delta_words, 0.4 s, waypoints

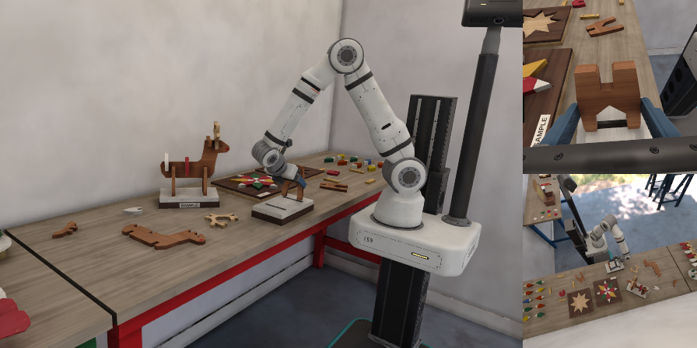R 135 385 1348, 48 59 65, 81 -1 -59, 78. Base. Camera 490, 1 26 97, 100 -5 0

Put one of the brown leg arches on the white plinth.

R right 4 down 7 away 4 tipaway 0 close 9 B500500500
